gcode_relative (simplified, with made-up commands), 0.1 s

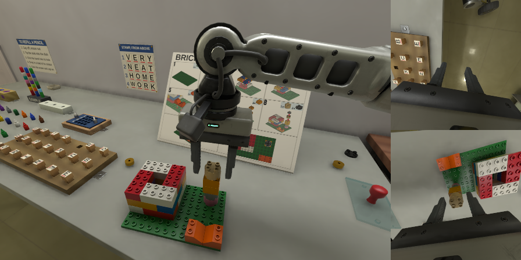R 388 -33 103, 0 0 -100, 24 97 0, 50. L 340 380 122, 0 0 -100, -87 50 0, 44. Base. Head 0 30. Camera 130 0 336, 87 0 -50, 0 -100 0

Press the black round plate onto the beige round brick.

T1 G91 G1 X-0.1 Y-1.1 Z3.1
